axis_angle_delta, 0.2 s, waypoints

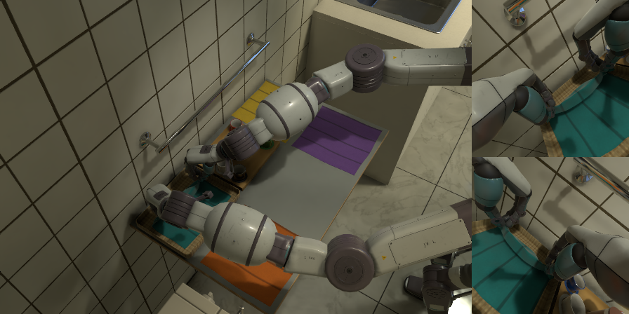R 964 207 75, 15 0 -99, 99 0 15, 0, tips 21 51 152, 30 69 154, 6 68 153. L 1009 373 75, 12 -6 -99, -89 44 -14, 0, tips 22 -51 151, 29 -70 153, 6 -70 153. Base. Camera 507 987 1278, 24 -58 -78, -94 -35 -2

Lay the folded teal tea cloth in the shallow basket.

right position: -1.3 0.4 -0.2; rotation: 0.03 1.00 0.00 4.2; thumb: 0.1 0.8 -0.2; index: 0.0 -0.8 -0.3; middle: 0.0 -0.1 0.0
left position: -1.2 0.3 -0.2; rotation: 0.39 0.92 -0.01 4.3; thumb: 0.1 -0.6 -0.2; index: 0.0 0.6 -0.2; middle: 0.0 0.2 -0.1
base: 0.0 0.0 0.0
